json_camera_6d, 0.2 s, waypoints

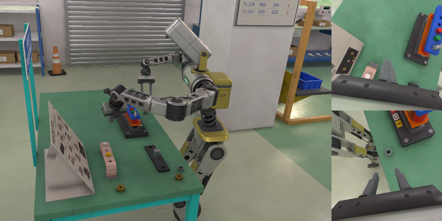R -128 -112 2128, 4 100 -6, -98 2 -20, 46. L -273 48 1598, -29 61 74, 87 -15 47, 0. Base. Camera 861, 6 -91 -40
{"right": {"position": [-0.128, -0.112, 2.128], "rotation": [0.200, -0.068, -0.977, -0.979, 0.024, -0.202], "gripper": 0.046}, "left": {"position": [-0.273, 0.048, 1.598], "rotation": [-0.392, -0.782, 0.484, 0.872, -0.149, 0.466], "gripper": 0.000}, "base": [0.000, 0.000, 0.000]}

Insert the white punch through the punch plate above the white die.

{"right": {"position": [-0.128, -0.112, 2.128], "rotation": [0.200, -0.068, -0.977, -0.979, 0.024, -0.202], "gripper": 0.046}, "left": {"position": [-0.276, 0.061, 1.589], "rotation": [-0.392, -0.782, 0.484, 0.872, -0.149, 0.466], "gripper": 0.030}, "base": [0.000, 0.000, 0.000]}
